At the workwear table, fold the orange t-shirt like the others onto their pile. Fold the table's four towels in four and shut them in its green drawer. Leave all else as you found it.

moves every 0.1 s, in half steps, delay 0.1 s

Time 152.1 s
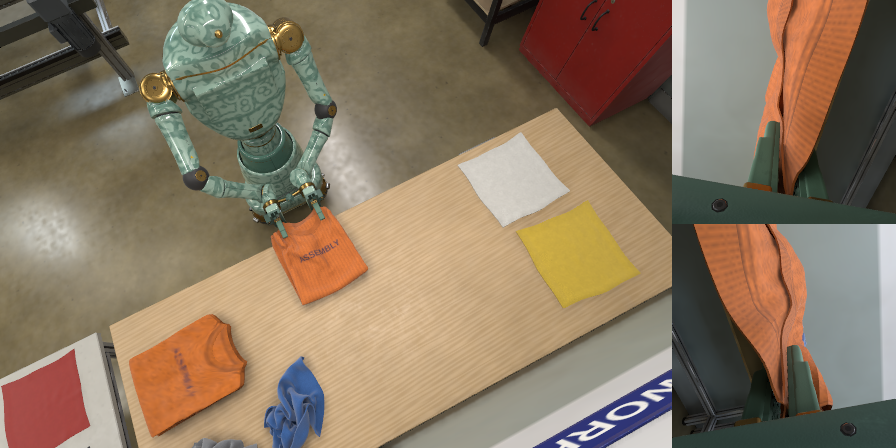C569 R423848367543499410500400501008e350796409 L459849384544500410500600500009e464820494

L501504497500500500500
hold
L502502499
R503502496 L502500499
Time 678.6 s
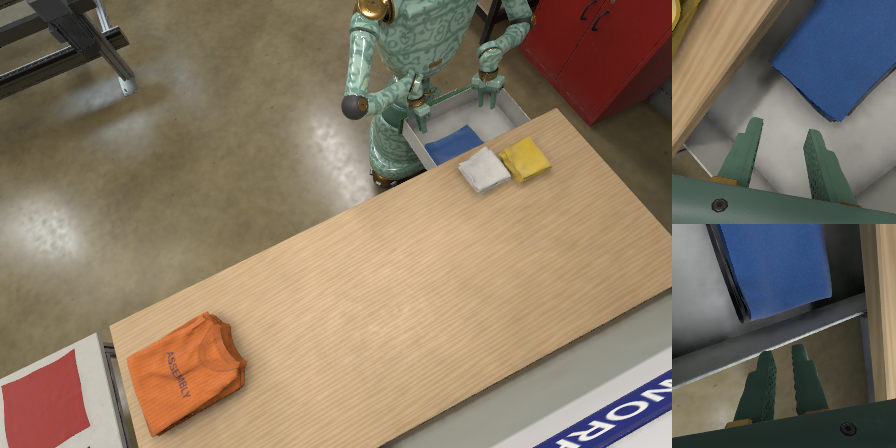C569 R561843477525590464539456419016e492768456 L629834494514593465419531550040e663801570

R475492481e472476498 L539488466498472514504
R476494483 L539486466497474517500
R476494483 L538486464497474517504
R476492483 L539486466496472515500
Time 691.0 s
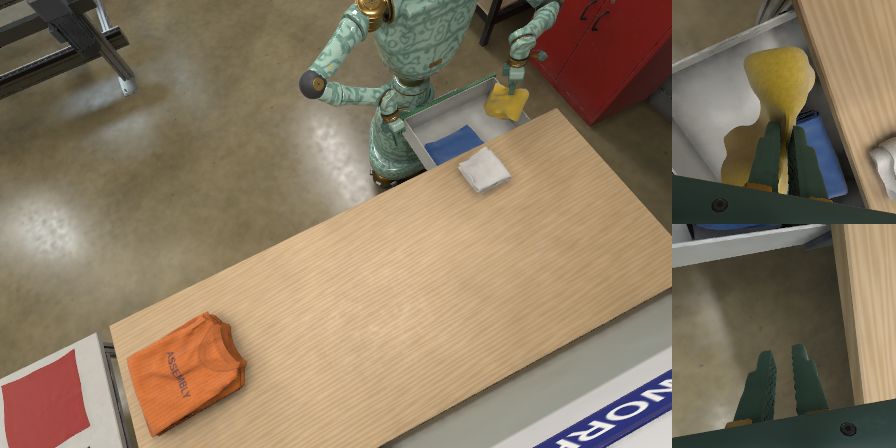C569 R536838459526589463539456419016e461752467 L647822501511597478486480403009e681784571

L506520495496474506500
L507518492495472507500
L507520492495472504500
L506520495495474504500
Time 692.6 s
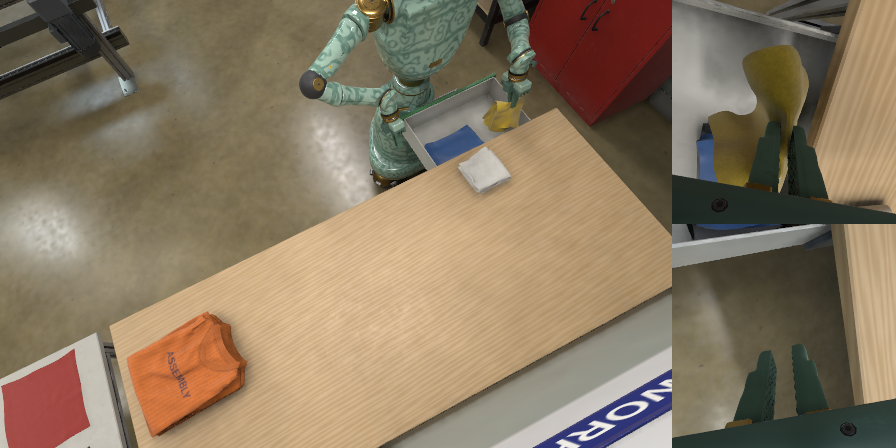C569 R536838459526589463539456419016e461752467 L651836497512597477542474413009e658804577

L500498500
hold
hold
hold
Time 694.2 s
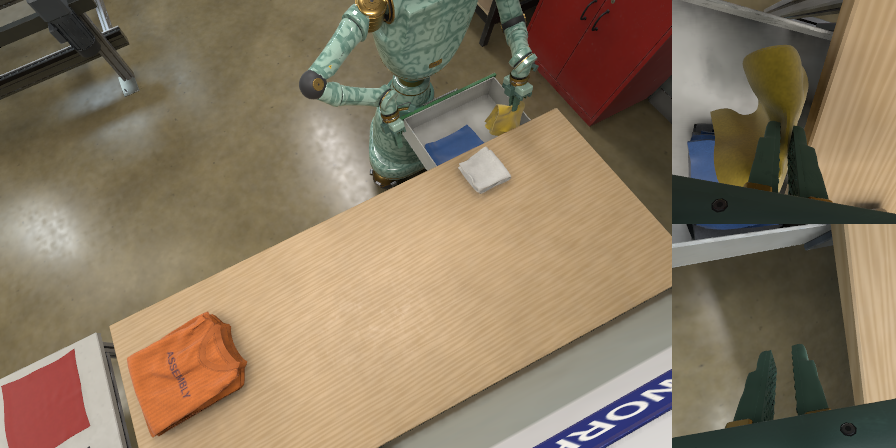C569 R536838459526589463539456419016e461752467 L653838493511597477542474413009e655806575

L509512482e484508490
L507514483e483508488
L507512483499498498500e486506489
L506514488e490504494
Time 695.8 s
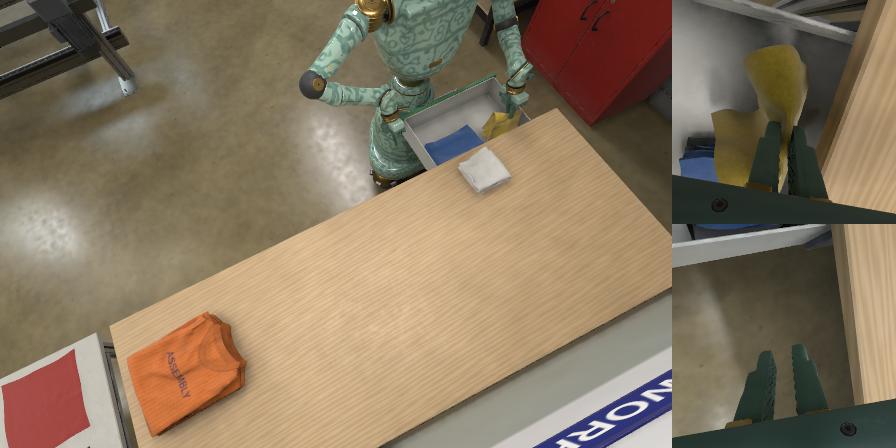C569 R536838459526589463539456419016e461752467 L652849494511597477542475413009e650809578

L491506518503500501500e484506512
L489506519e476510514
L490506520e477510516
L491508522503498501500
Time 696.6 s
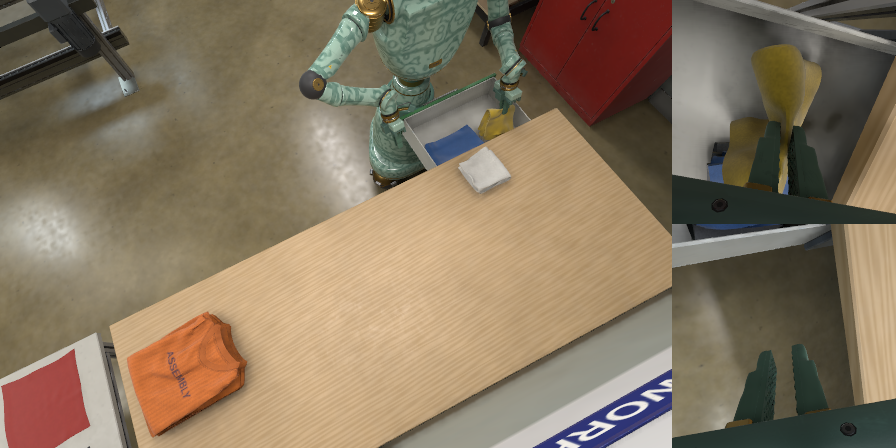C569 R536838459526589463539456419016e461752467 L648853503510597479542477412009e644811586

L498502505
hold
L500500500501500502500
L500498500
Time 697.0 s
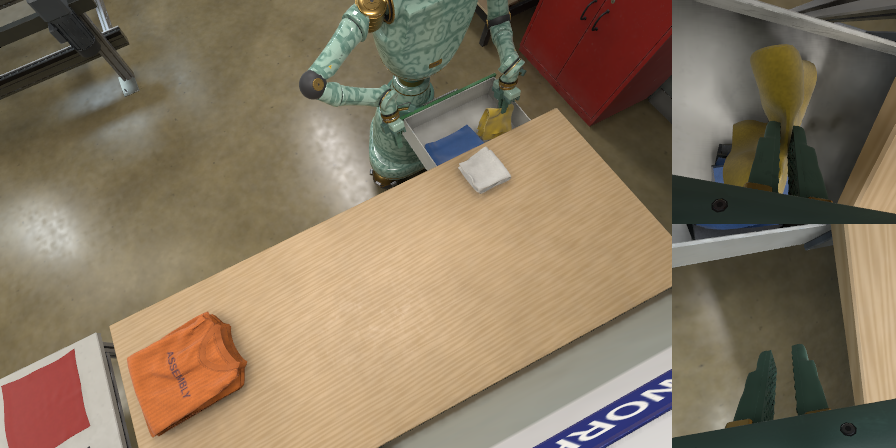C569 R536838459526589463539456419016e461752467 L648853503510597479542477412009e645811586

hold
hold
hold
L495502509
L491506518503500501500e479504512
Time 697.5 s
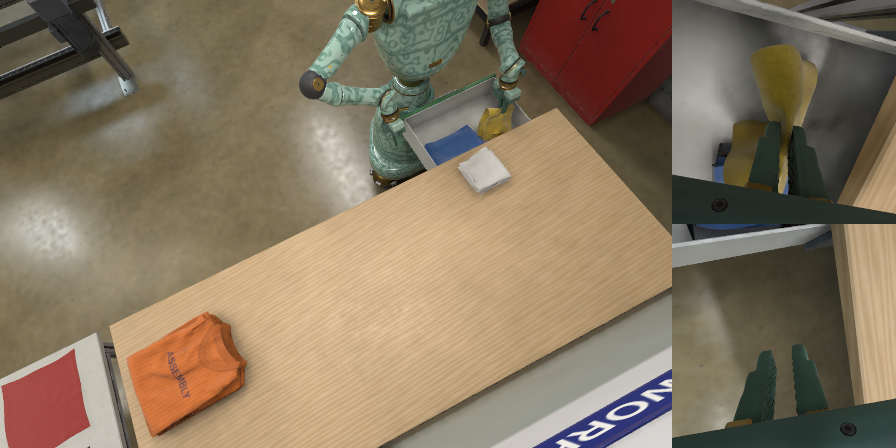C569 R536838459526590463539456419016e461752467 L648853504510597480542477412009e644811587

L490508520e471506514
L490506520503498501500e474506515
L492506520503498501500e483504515
L490508520503500501500
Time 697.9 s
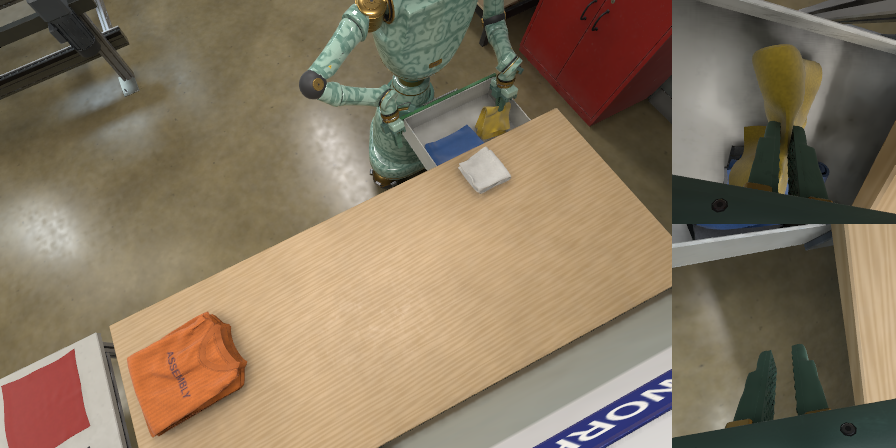C569 R536838459526590464539456419016e461752467 L645855508509598481543479412009e639812590

L490508520503500501500
L490508520
L492508520503500501500
L491512518504500503500
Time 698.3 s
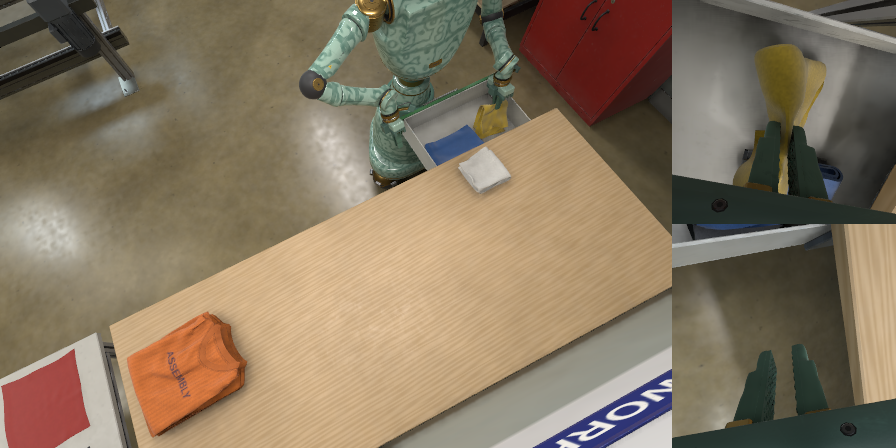C569 R536838459526589463539456419016e461752467 L643857512509598483543481412009e638812594

L491514518
L491514518503500501500
L491512518503500501500
L491512518504500503500
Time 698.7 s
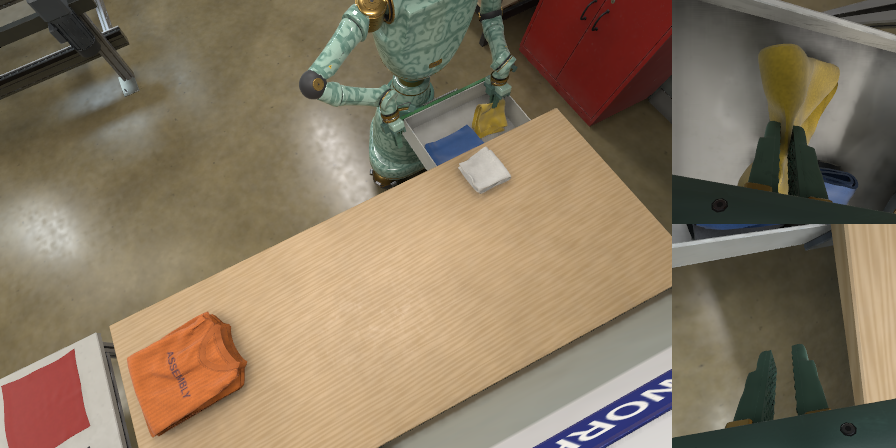C569 R536838459526589463539456419016e461752467 L641860516508598484543483411009e637811597

L493512519
L493514519503498501500
L492514515
L491514513503500501500
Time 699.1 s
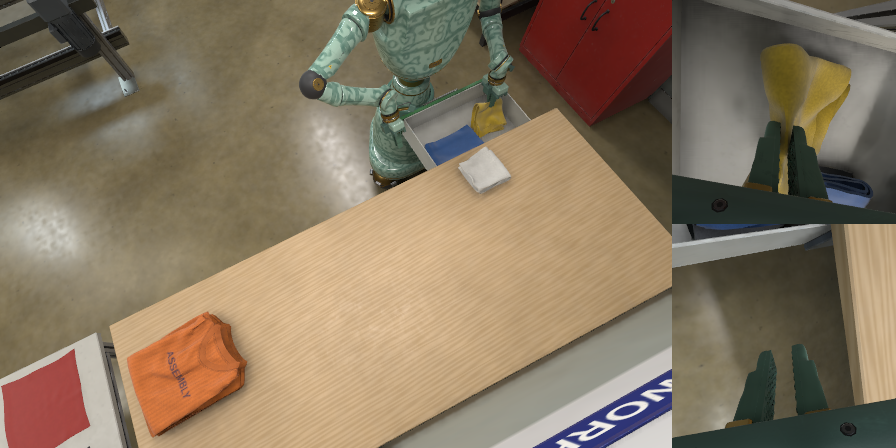C569 R536838459526589463539456419016e461752467 L640863520507599486543484411009e637810600

L494514514
L495516513503500501500
L495516513
L494514512e507496510
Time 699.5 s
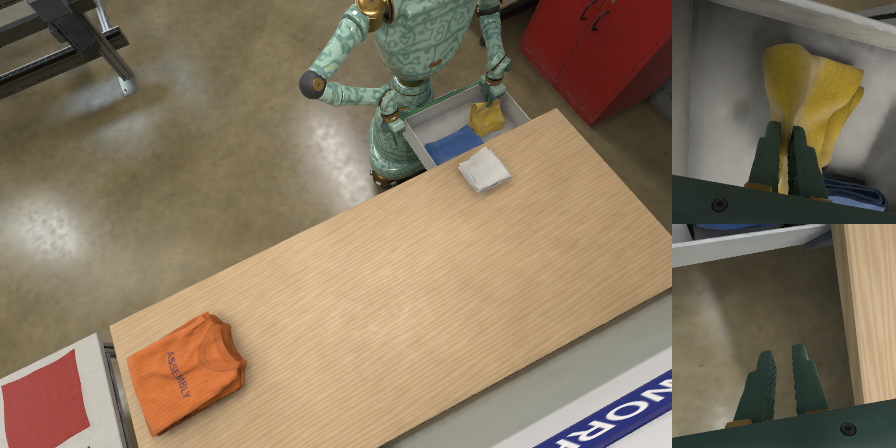C569 R536838459526589463539456419016e461752467 L639866522507599487543486411009e636810602

L495508509501500502500
hold
hold
L500498500
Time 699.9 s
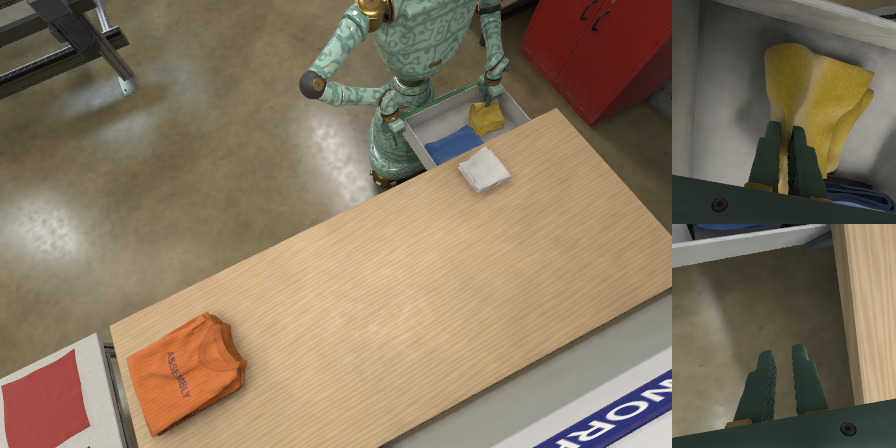C569 R536838459526589463539456419016e461752467 L638867524506599487543486411009e637809603

L500500500
L498506505
L495512509503500501500
L494516512
L494516512
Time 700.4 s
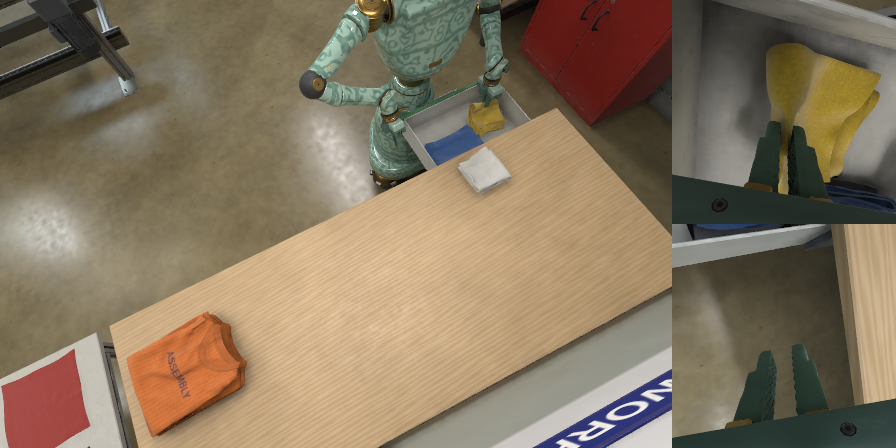C569 R536838459526589463539456419016e461752467 L637869525506599488543487411009e637809604

L494516512503500501500
L494516512
hold
hold
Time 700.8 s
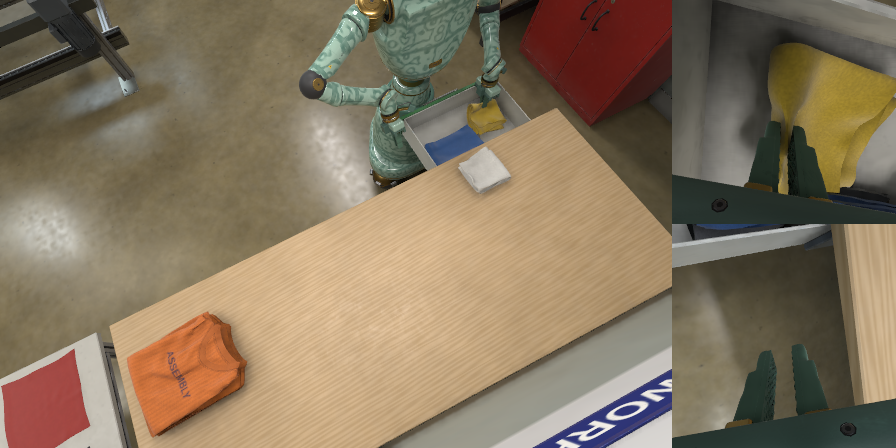C569 R536838459526589463539456419016e461752467 L636873527505599489543488411009e637809605

hold
L499500503500500500508
hold
L498500501500500500510
L500500500500500500504
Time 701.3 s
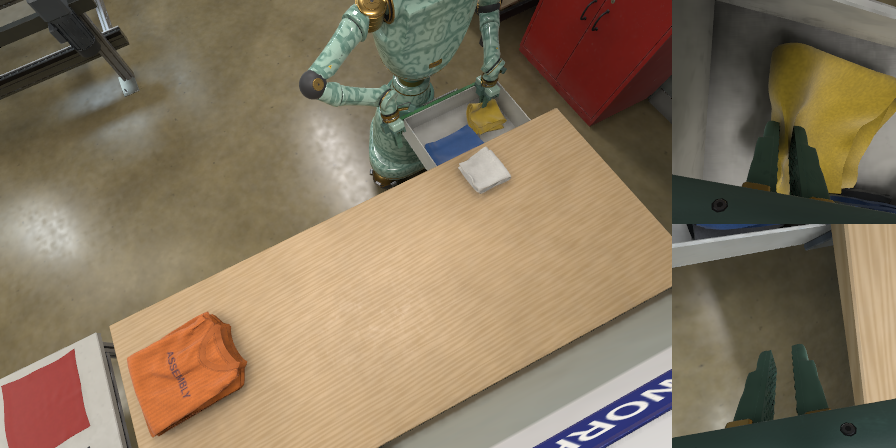C569 R536838459526589463539456419016e461752467 L636873527506599489543488411019e637809605

hold
hold
L500498500500500500497
hold
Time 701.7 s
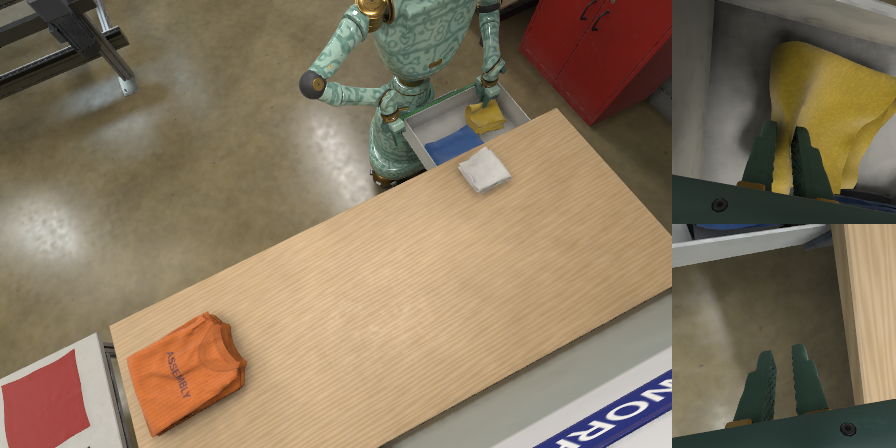C569 R536838459526589463539456419016e461752467 L636873527506599489543488411013e637809605

L498500501500500500508
hold
hold
L501498502
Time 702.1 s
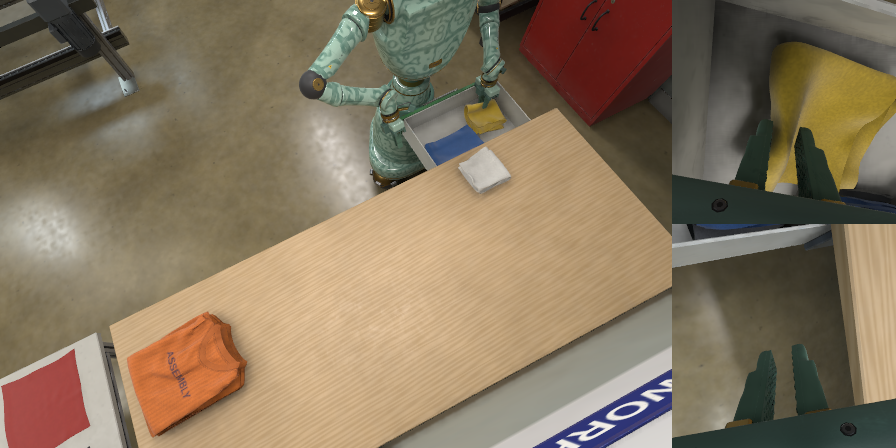C569 R536838459526589463539456419016e461752467 L636873527506599489543488411021e636809605

hold
hold
L500500500
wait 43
L500500500500500500507
hold
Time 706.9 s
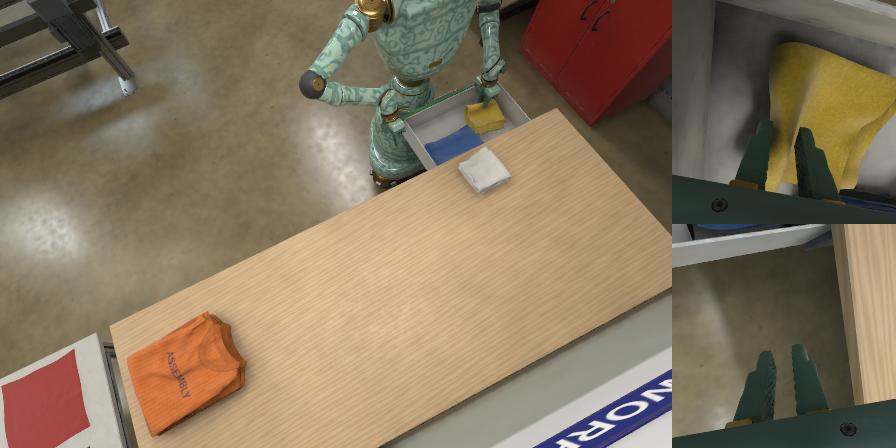C569 R536838459526589463539456419016e461752467 L636873527506599489543488411021e637809605

hold
L499498503
hold
L497494508
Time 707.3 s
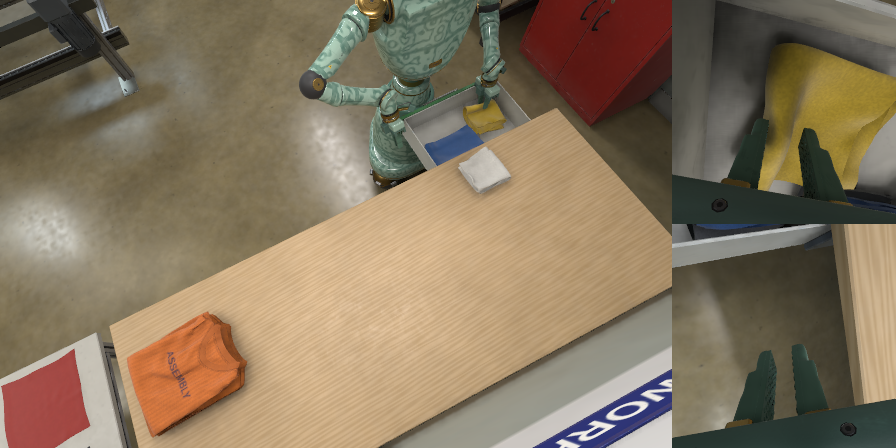C569 R536838459526589463539456419016e461752467 L636873528505599489543488411028e636809606

L494490512
L494490514
L493488512
L495476509
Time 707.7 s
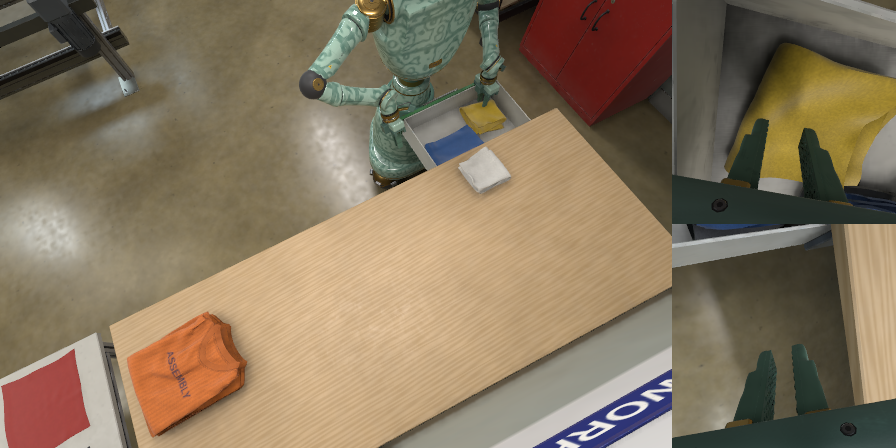C569 R536838459526589463539456419016e461752467 L635871530506599489543488411028e636808608

L496466506497500499500
L497464504e481498511
L500466500497500499500e470504506
L505466491496500497500e479506497
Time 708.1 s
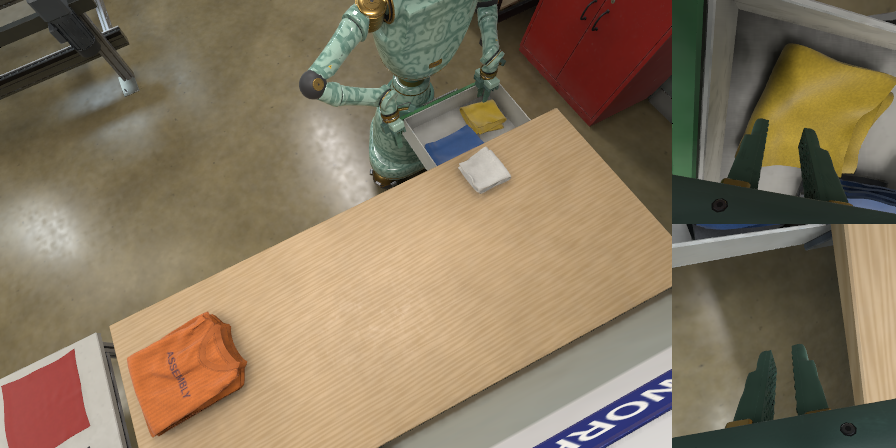C569 R536838459526589463539456419016e461752467 L634864531506599487543486411028e632807611

L507466483496500497500e491506491
L512466479495500498500e498506486
L510466480495500498500e500506487
L508464480494500496500e492508484
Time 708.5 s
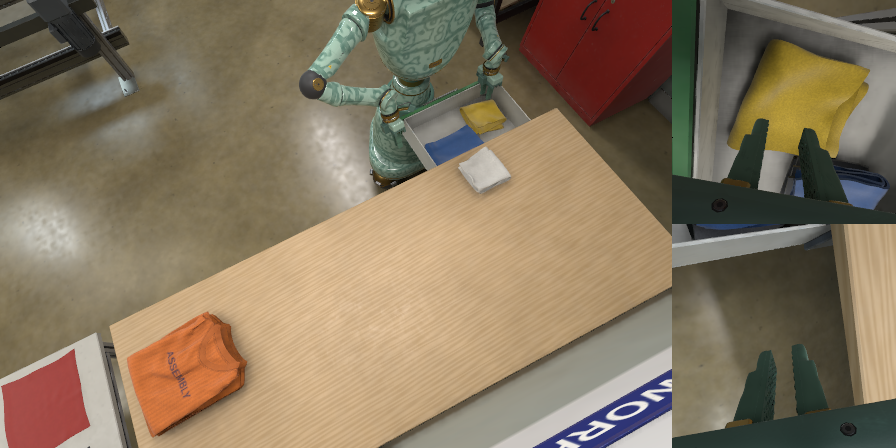C569 R536838459526590463539456419016e461752467 L636857528507598484543482411028e631809608

L509470482e481508485
L505484491
hold
hold
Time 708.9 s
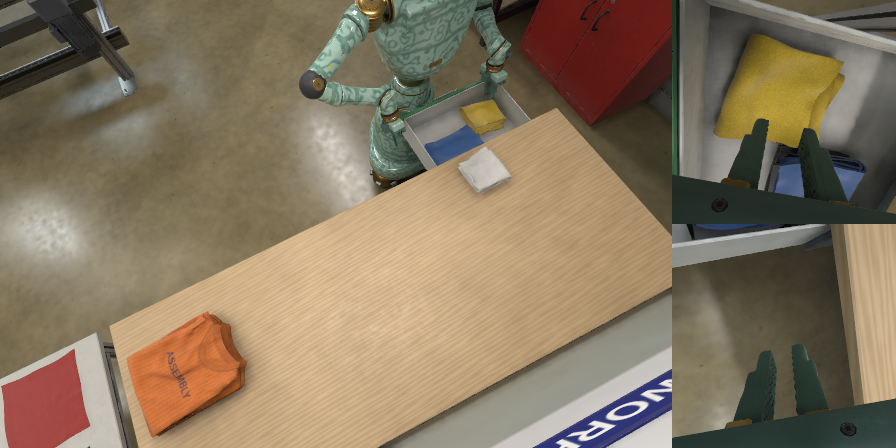C569 R536838459526589463539456419016e461752467 L637851525509598482542480412028e629810606

L504488480500512496500
L505476460501526493503
L505470451501532493500
L505470451501532493500
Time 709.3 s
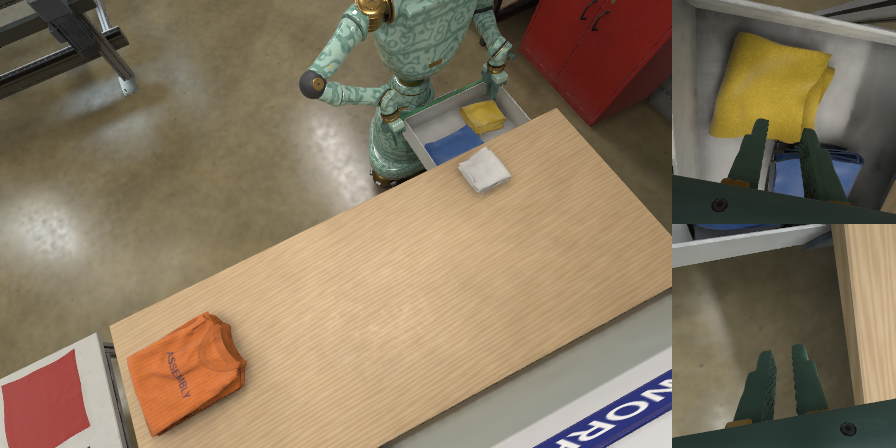C569 R536838459526589463539456419016e461752467 L638848519510598481530479407031e631812599

L506470453501530493500
L506472453500530491504e525506446
L506472453500532491500e526502448
L505472451501532493503e520500446
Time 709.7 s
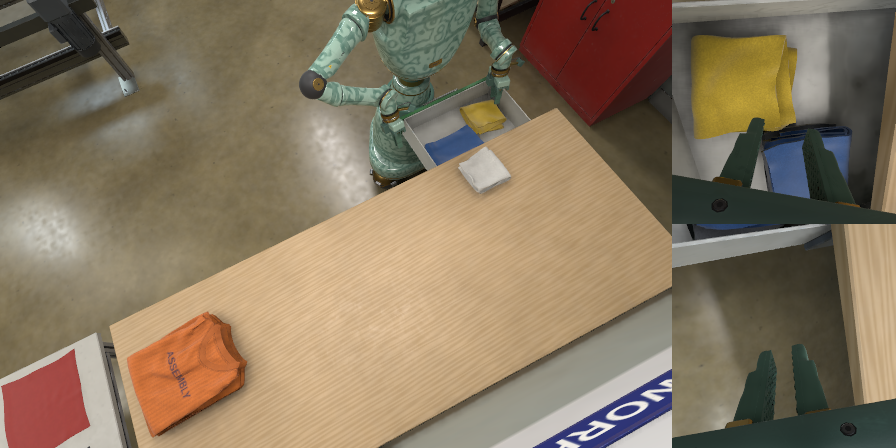C569 R536838459526590463539456419016e461752467 L639842508511597479506478403035e635813587

L502474448501532497500e519498442
L498476445499532498503e520496441
L497478444499532498500e521494443
L497478444500532500503
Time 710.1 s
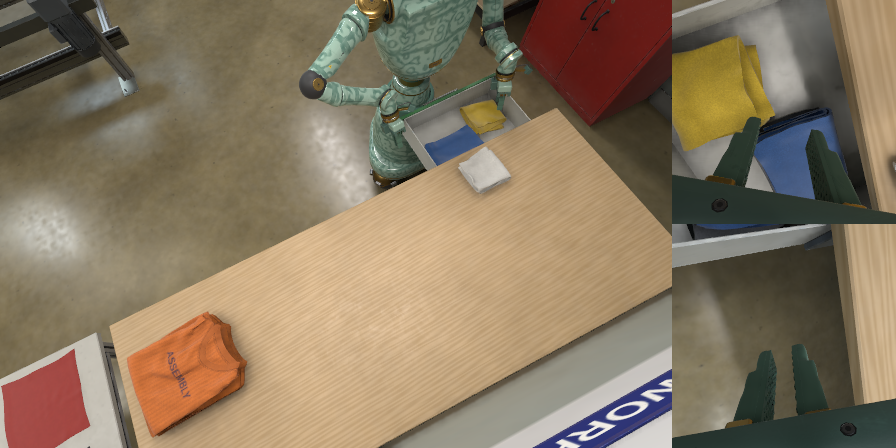C569 R536838459526590463539456419016e461752467 L639837497508597477482479404041e640813574

L497478444500532500500
L497478444500534500503
L497478444499534498500
L499478443497534499503
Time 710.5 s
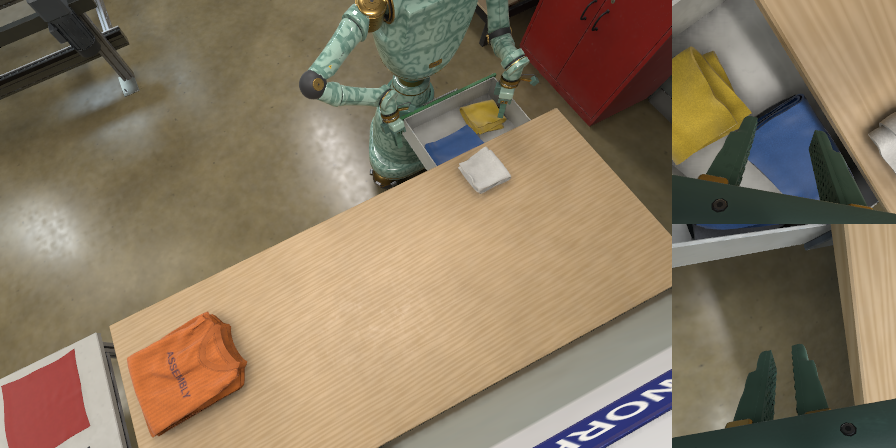C569 R536838459526589463539456419016e461752467 L639832484503597476458479412047e644809561

L497480444498532501500
L495480444500532500500
L493488435498530501500
L491500427495528503500
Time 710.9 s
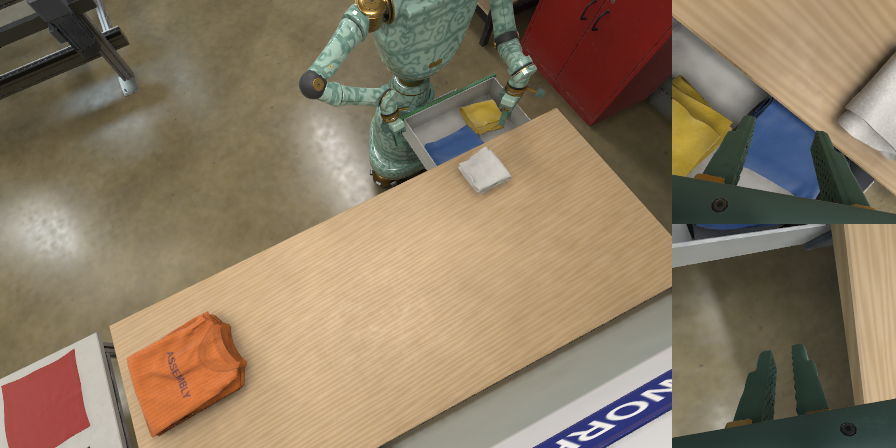C569 R536838459526589463539456419016e461752467 L638828471497597476438479425050e646804549

L490506425492528502500
L490506425492528502504
L488506426493528503500
L488506426493528503500
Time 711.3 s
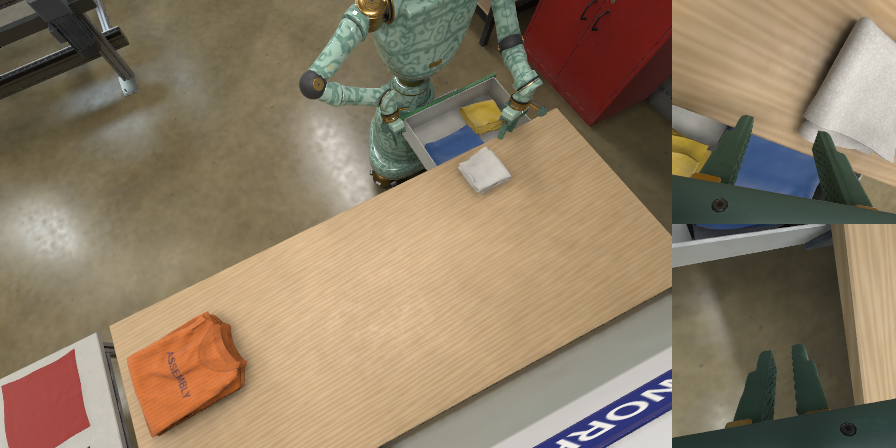C569 R536838459526589463539456419016e461752467 L636830455489596474423475441054e646798537

L489506423492526502500
L490506429492524502500
L493502459494516501500
L498500487
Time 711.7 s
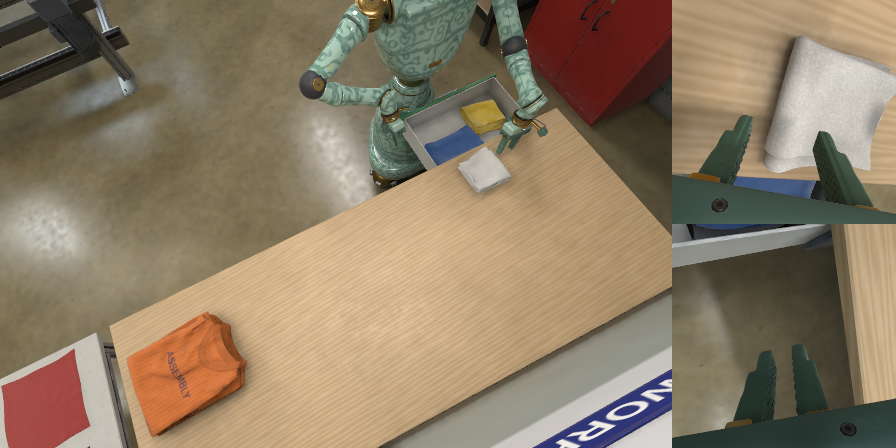C569 R536838459526590463539456419016e461752467 L633831439482594472414471458054e644790526

hold
hold
L490514494500500500503
L483528488500500500504
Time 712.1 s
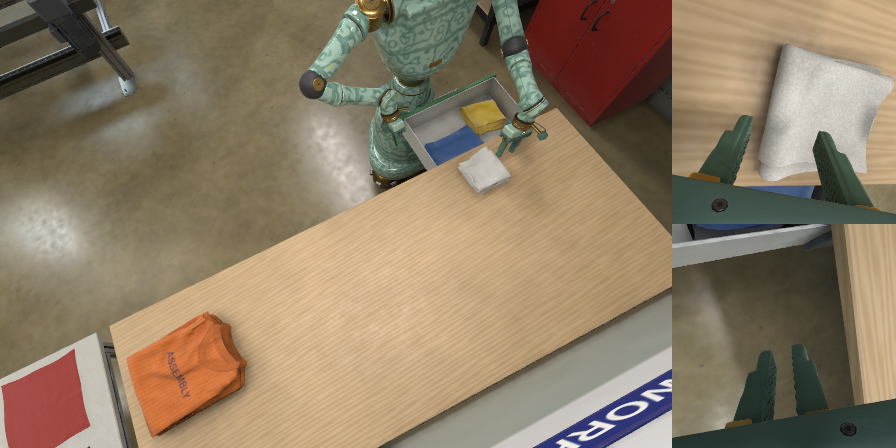C569 R536838459526589463539456419016e461752467 L633831439482594471414471459054e643790526

L478534486
L480534490
L488532494
L495532498
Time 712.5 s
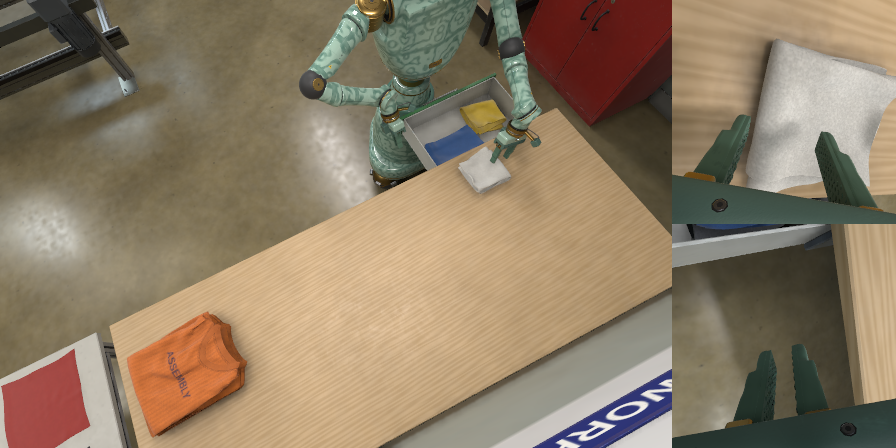C569 R536838459526590463539456419016e461752467 L629839436482594472414471459058e640789524

L500532500
L501528502
L501516502
L500506500
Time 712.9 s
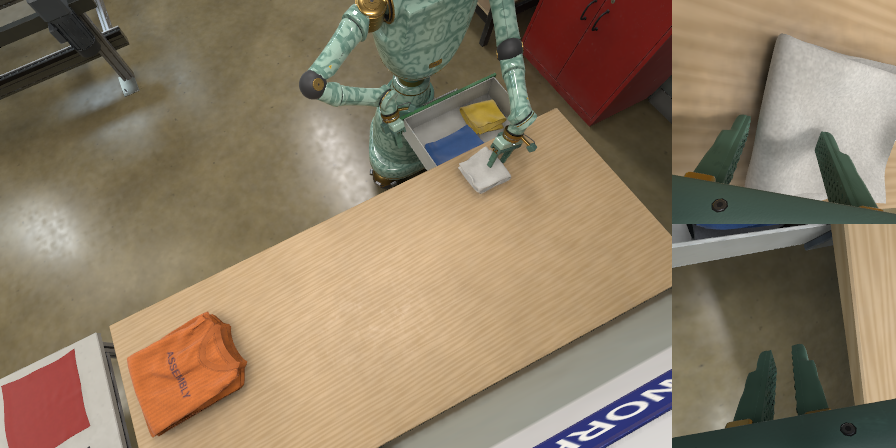C569 R536838459526590463539456419016e461752467 L629846436482594472414471459058e639790524

hold
hold
L496498500500500504493
L493500499497500508486
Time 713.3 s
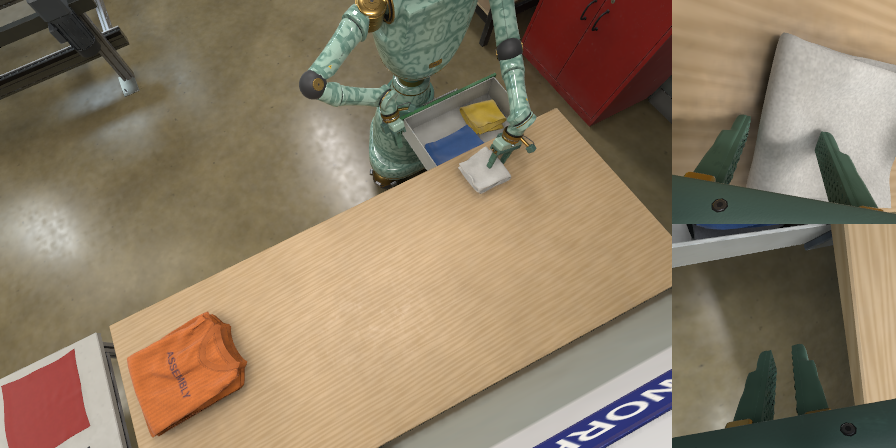C569 R536838459526589463539456419016e461752467 L628846436481594472414470459051e639789524

L492500497495500509500
L494500496495500509492
L494498496495500509500
L495498498494500512496
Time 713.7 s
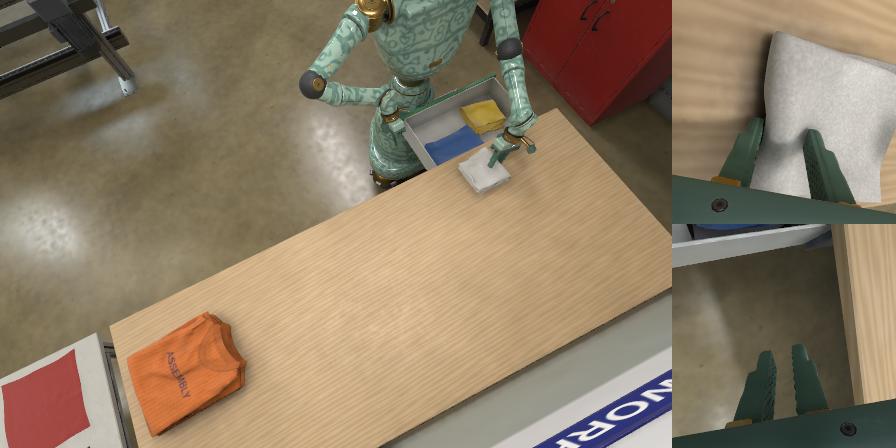C569 R536838459526590463539456419016e461752467 L627846435475591469416463460036e639790525

L495498498493500512500
L495498498493500512493
L493498499494500512500
L493498499496500511495
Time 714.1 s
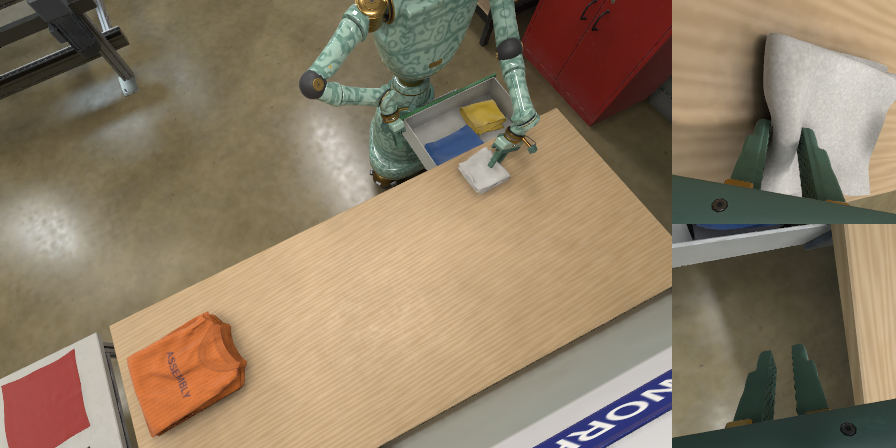C569 R536838459526590463539456419016e461752467 L626846434466587464420453462025e639792526

L495498498496500511500
L495498498494500510500
L497498499496500506500
hold
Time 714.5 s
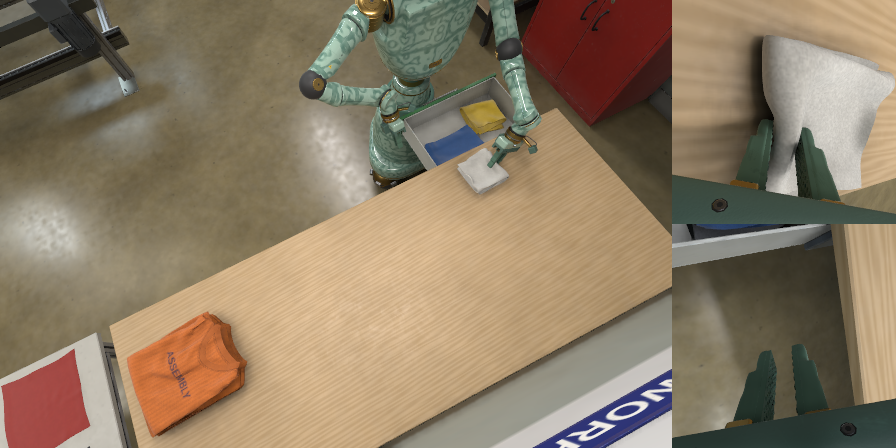C569 R536838459526590463539456419016e461752467 L625845434461584462423447463021e640792527

hold
hold
L498500501500500500497
hold
hold
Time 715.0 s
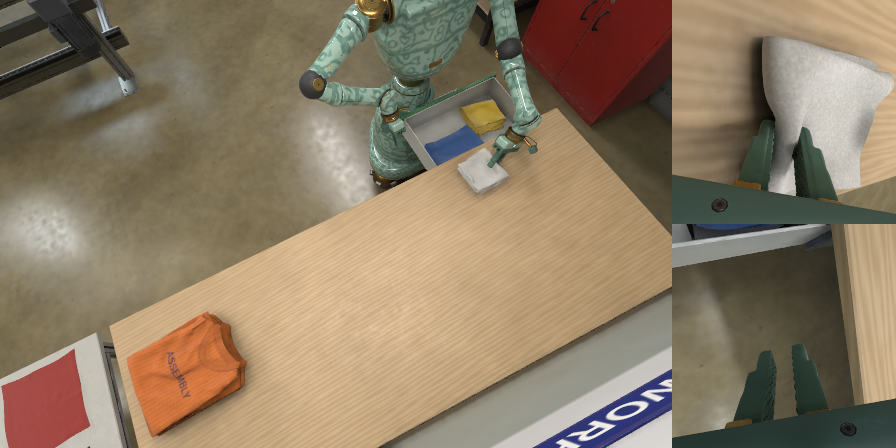C569 R536838459526589463539456419016e461752467 L624845434461584462424447463018e639792527

L500498500
L500498500500500500497
hold
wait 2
L500500500498500501495
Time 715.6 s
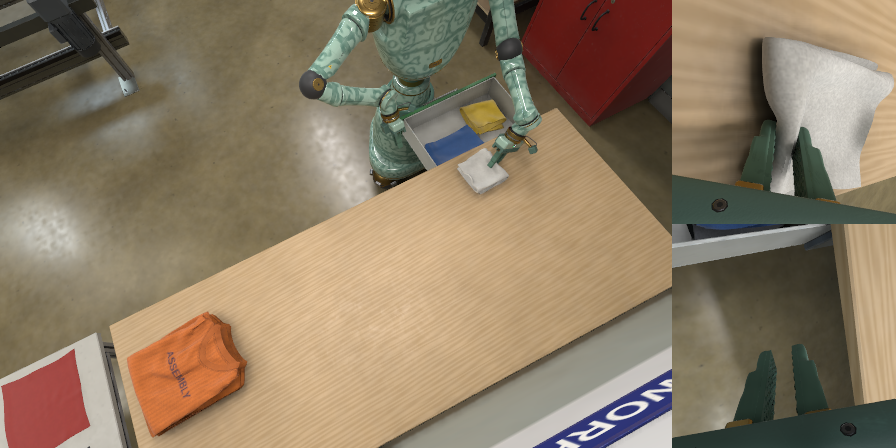C569 R536838459526590463539456419016e461752467 L625845434461584462423447463016e639792527

hold
L501500502500500500500
L500498500
L500498500500500500496
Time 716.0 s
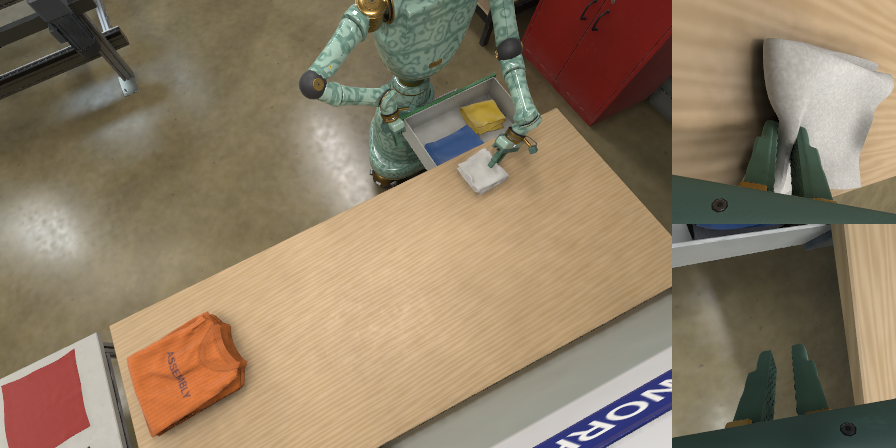C569 R536838459526589463539456419016e461752467 L625845434461584462424447463013e640792527

hold
L499500503500500500496
hold
L500500500
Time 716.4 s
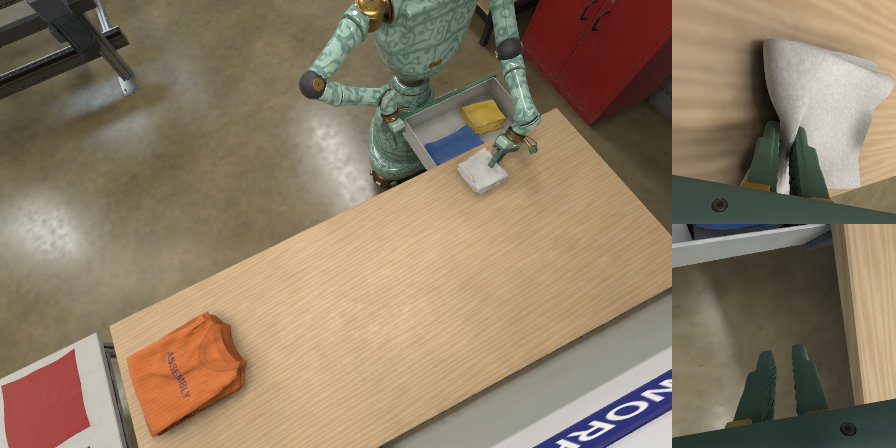C569 R536838459526589463539456419016e461752467 L625845434461584462424447463010e640792527

hold
hold
L500498500500500500495
hold
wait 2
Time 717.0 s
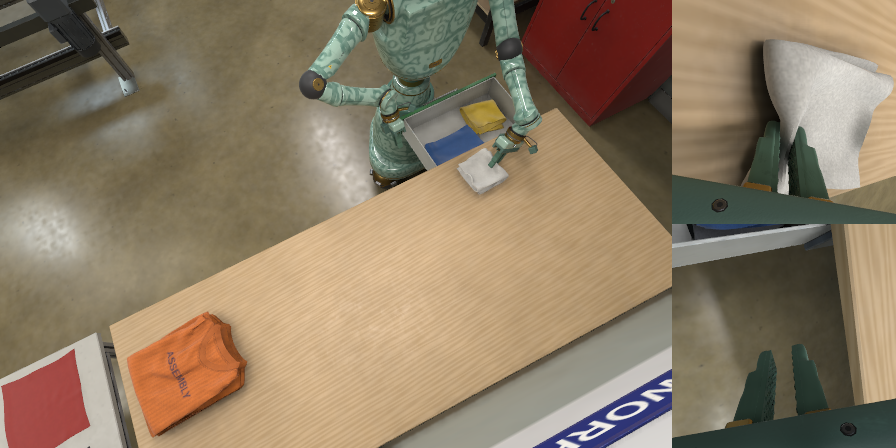C569 R536838459526589463539456419016e461752467 L625845434461584462424447463009e640792527

L496480500502500495500
L492462497504500489500
L489454496507500488500
L489452496507500488500
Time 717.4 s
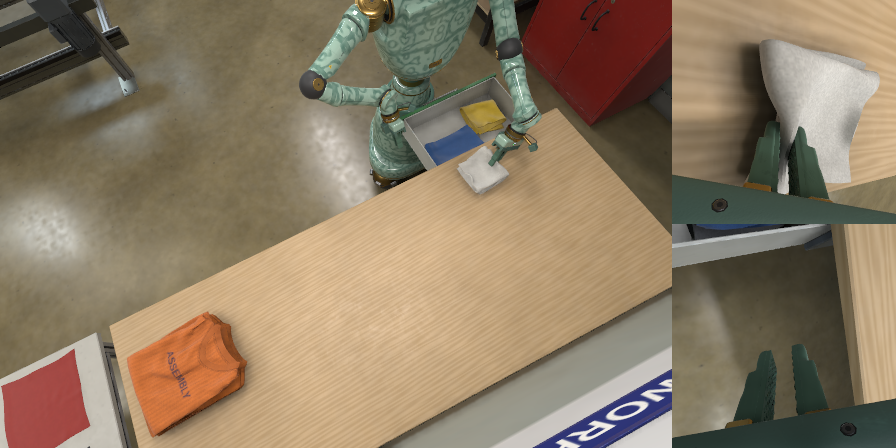C569 R536838459526589463539456419016e461752467 L623839433466587464420453462009e639791525

L489454496506500486500
L485454496507500483500
L482454495509500482500
L482452495509500482500
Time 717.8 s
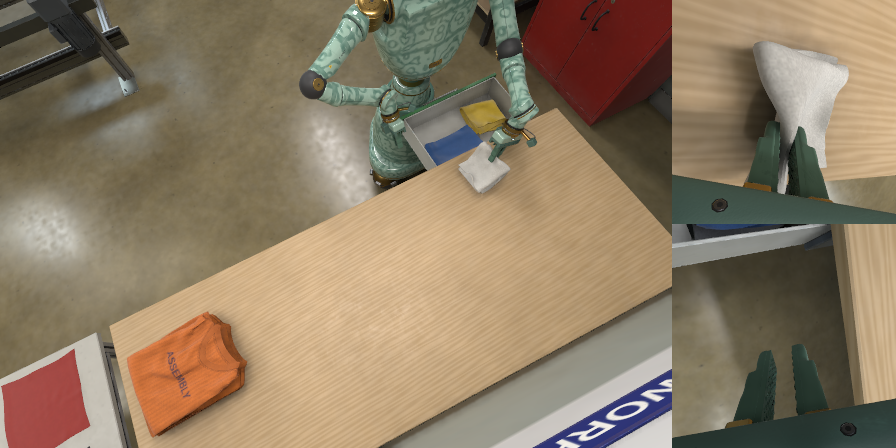C569 R536838459526590463539456419016e461752467 L620829432476592469416465459009e637787521

L484454494507500483500
L485452496507500483500
L490452503510500484500
L495452507510500484500
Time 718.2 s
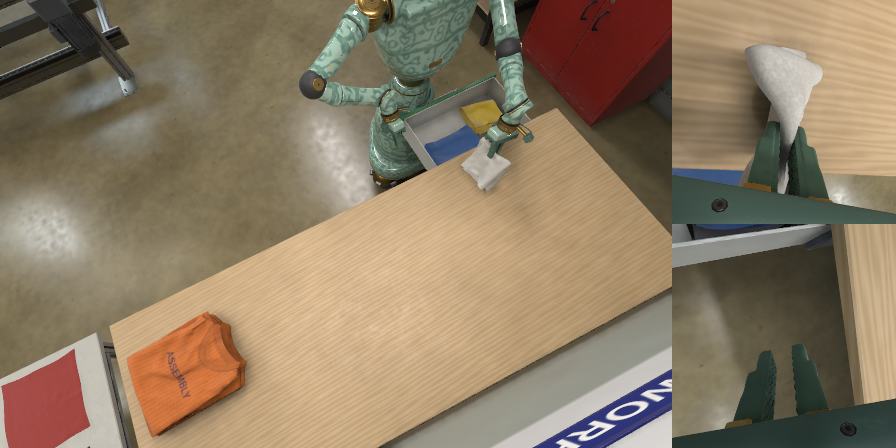C569 R536838459526590463539456419016e461752467 L617819432488596475412477458009e634781516

L497452508507500483500
L498452510507500483500
L496450511508500485500
L498454510508500485500
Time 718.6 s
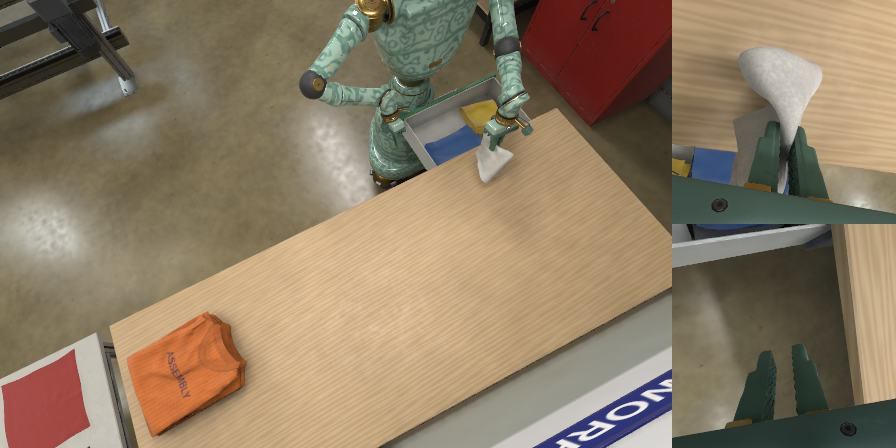C569 R536838459526590463539456419016e461752467 L617808433499598480410490457009e631777512

L501472506
L501490502
hold
hold
